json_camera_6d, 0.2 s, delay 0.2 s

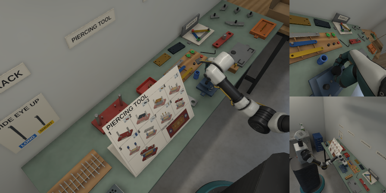R 348 -125 1116, 1 58 82, 15 -81 57, 23, tips 8 28 123, 26 64 125, 6 68 125, -10 43 56, -22 42 51. Base. Camera 917, -2 -58 -82
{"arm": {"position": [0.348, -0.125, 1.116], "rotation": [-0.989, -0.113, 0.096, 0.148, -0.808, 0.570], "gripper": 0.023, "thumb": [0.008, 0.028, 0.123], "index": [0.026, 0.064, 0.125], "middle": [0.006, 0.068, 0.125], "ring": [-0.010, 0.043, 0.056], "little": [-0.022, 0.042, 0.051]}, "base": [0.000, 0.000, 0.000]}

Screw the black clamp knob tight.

{"arm": {"position": [0.348, -0.124, 1.115], "rotation": [-0.993, -0.091, 0.078, 0.119, -0.809, 0.576], "gripper": 0.009, "thumb": [0.015, 0.038, 0.122], "index": [0.024, 0.059, 0.124], "middle": [0.006, 0.063, 0.123], "ring": [-0.010, 0.043, 0.056], "little": [-0.021, 0.041, 0.052]}, "base": [0.000, 0.000, -0.001]}
